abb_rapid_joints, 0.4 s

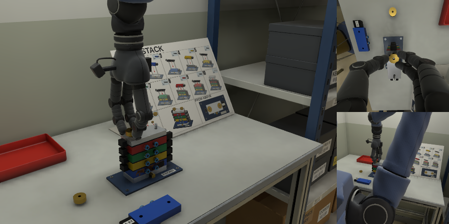R joints 158 18 -143 116 -42 47 -166, 639 -109 141, 0 0 -100, 96 -26 0, 17, tips 0 -21 177, 15 20 179, -15 17 178. Torso joints 412. Base. Camera 152 331 427, 61 -71 -36, -76 -65 0
MoveAbsJ [157.8,17.7,-142.6,116.3,-41.6,47.0,-165.9], vmax, fine, tool0;
g_MoveTo 17.4;
Set_thumb [0.0,-21.4,177.0];
Set_index [15.2,19.9,178.5];
Set_middle [-15.2,17.0,177.5];
Set_torso [412.3];
Set_base [0.0,0.0,0.0];

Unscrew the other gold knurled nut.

MoveAbsJ [152.0,23.0,-132.7,115.3,-54.6,44.7,-151.5], vmax, fine, tool0;
g_MoveTo 28.5;
Set_thumb [0.0,-26.4,177.0];
Set_index [15.2,25.5,178.6];
Set_middle [-15.2,24.7,177.5];
Set_torso [413.4];
Set_base [0.0,-0.1,0.0];
